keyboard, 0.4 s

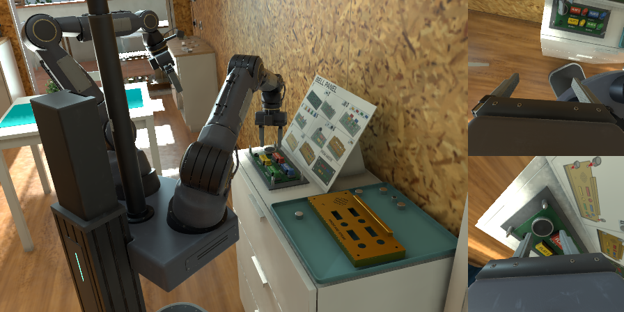R 95 627 1416, -6 98 -19, 95 -1 -31, 55. L -226 370 1389, 29 95 10, 32 0 -95, 110. Base. Camera 1493, -3 43 90, 100 7 0

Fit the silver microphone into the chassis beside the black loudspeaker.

R> d22 r18 s84 i2 e9 l2 x31 L> s1
